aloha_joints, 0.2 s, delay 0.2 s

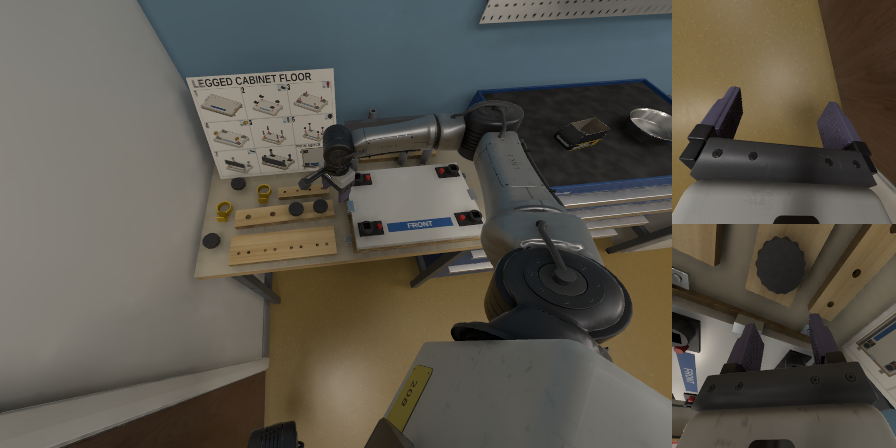R joints 67 68 -80 109 -102 81 -40, 461 -374 910, 1 2 -100, 99 -14 1, 58. L joints 24 -11 138 47 5 9 140, 77 361 393, -31 44 -84, 93 31 -19, 94. Torso joints 339. Base. Head -51 62. Camera 200 -50 1469, 30 -37 -88, -78 -63 0
[0.420, -0.183, 2.410, 0.827, 0.095, 0.159, 2.437, 1.00, 1.170, 1.182, -1.401, 1.909, -1.772, 1.405, -0.706, 0.61, 0.339, 0.000, 0.000, 0.000, -0.893, 1.081]

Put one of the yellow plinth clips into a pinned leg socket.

[0.417, -0.181, 2.409, 0.817, 0.096, 0.164, 2.438, 1.00, 1.236, 0.852, -1.392, 1.524, -1.784, 1.466, -0.976, 0.61, 0.340, 0.000, 0.000, 0.000, -0.891, 1.081]
